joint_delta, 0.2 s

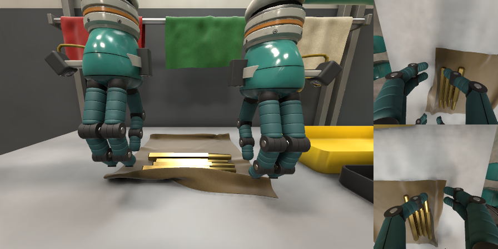R joints 105 59 -70 128 -85 89 92, 372 -100 44, 0 0 -100, -100 0 0, 30, tips 0 -24 145, 12 23 147, -12 23 147. L joints 106 57 -69 126 -84 90 92, 377 87 57, 0 -1 -100, 100 -1 0, 30, tips 0 24 145, 12 -23 146, -12 -23 146. Torso joints 412. Base. Head 0 13. Camera 193 0 134, 98 0 -22, 0 -100 0

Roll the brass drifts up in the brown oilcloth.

R485496491500479492499499t500500501i500500500m500500500 L478512491506477490488501t500500500i500500500m500501500 B500500500 E500501
